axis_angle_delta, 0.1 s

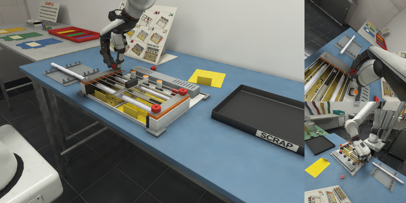R 590 159 85, 1 0 -100, 0 100 0, 18, tips 21 47 176, 34 85 177, 9 88 177, -15 60 79, -31 59 72. Base. Camera 69 -472 380, 67 55 -50, 64 -77 1

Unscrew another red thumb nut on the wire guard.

position: 0.2 0.0 -0.1; rotation: 0.00 0.06 1.00 19.4; gripper: 0.3; thumb: -0.1 1.2 -0.4; index: -0.1 -0.3 -0.1; middle: 0.0 -0.6 -0.2; ring: 0.1 0.0 0.0; little: 0.1 0.0 0.0
base: 0.0 0.0 0.0
